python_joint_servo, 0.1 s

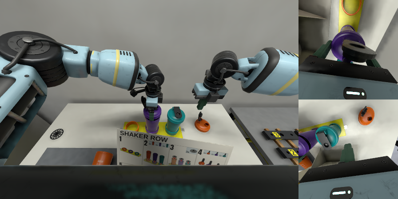R joints 109 52 -96 114 -83 89 61, 407 -240 259, 0 1 -100, 1 -100 -1, 0. L joints 115 6 -114 89 -73 69 160, 431 -17 203, 1 -1 -100, 99 -11 1, 95. Torso joints 513. Base. Camera 100 0 616, 71 0 -71, 0 -100 0
right.servo_j([1.896, 0.911, -1.672, 1.988, -1.456, 1.556, 1.065])
right.gripper.move(0.000)
left.servo_j([2.003, 0.105, -1.986, 1.550, -1.268, 1.198, 2.794])
left.gripper.move(0.095)
torso.move(0.513)
base.move(0.000, 0.000, 0.000)

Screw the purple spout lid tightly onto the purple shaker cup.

left.servo_j([1.980, 0.095, -2.005, 1.555, -1.293, 1.174, 2.812])
left.gripper.move(0.078)
